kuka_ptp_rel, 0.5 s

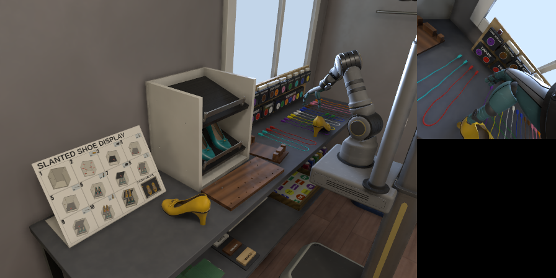R joints 14 28 -48 99 62 57 -87, 406 -312 210, -5 2 -100, 100 -3 -5, 76, tips 12 -5 104, 20 84 106, 5 84 105. Torso joints 573. Base. Camera -177 1239 773, 58 -68 -45, -75 -66 2

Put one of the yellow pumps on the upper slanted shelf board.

PTP_REL {A1 18.80, A2 16.27, A3 5.49, A4 -19.20, A5 7.00, A6 8.05, A7 -7.25}
GRIP(76.1)
